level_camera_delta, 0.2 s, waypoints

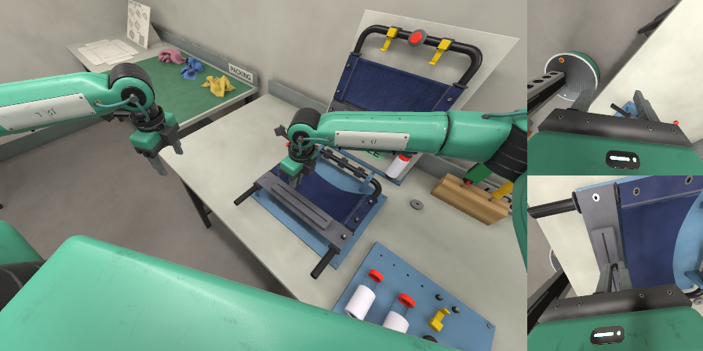R 99 500 379, 1 100 -1, 70 0 71, 13. L -257 404 381, 0 100 0, 27 0 96, 72. Base. Head 15 51. Camera 1454, 0 78 63, 100 0 0

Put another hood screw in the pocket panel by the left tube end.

R459501531501500500487 L500500500 B500500500
